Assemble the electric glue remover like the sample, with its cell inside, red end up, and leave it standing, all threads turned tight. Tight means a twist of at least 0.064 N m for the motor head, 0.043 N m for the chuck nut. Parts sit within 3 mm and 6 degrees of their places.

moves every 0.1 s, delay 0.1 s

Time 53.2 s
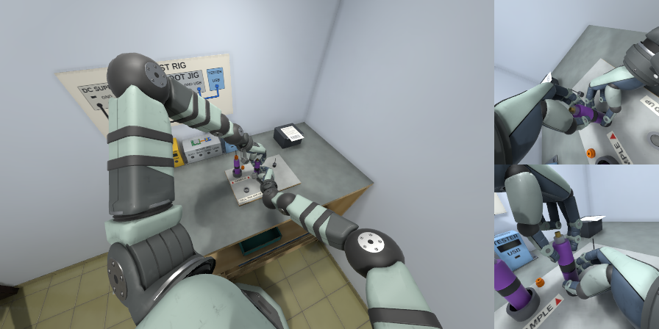C548 R510646369439549562571500570017t513525604i521554605m505555605r492536547e560591271 L510632369498600499407498463018t513476604i520446605m505445605r491466552e453533324 E539547

L500498499501553499500t500501500i500499500m500499500r500500501
L500499499501516500500
L501499498500472500500t500501500i500499500m500499500
L500498497500448500500i500499500m500498500
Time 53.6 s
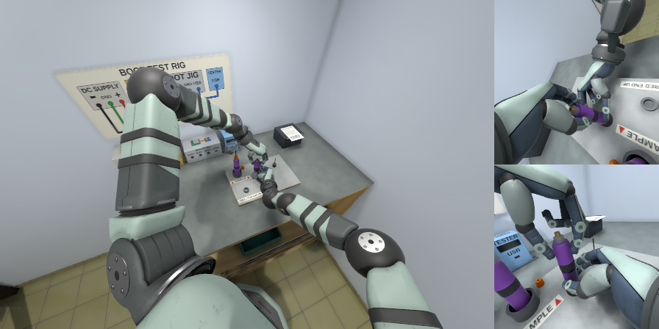C548 R510646369439549562571500570017t513524604i521554605m505555605r492536547e560591271 L510632369499600500400499506021t513478604i520445605m505444605r491466553e455540328 E539547

L499499498500443500500t500501500i500498500
L500500499500442501500
L501500499500444501500i500498500m500499500r500500501
L501499499500444500500t500501500
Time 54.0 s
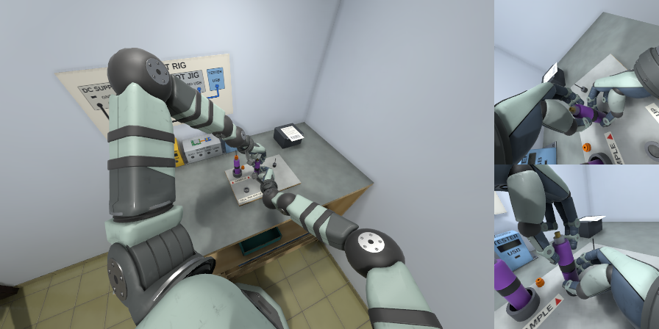C548 R510646369439549562571500570017t513525604i521554605m505555605r492536547e560591271 L510632369498600498428498430023t513479604i520443605m505442605r491466553e455531323 E539547

L500499499501445500500t500499500i500501500r500500502
L500499499501444500500t500495500i500504500m500504500
L501499499501446500500
L501500499500480500500i500505500m500504500
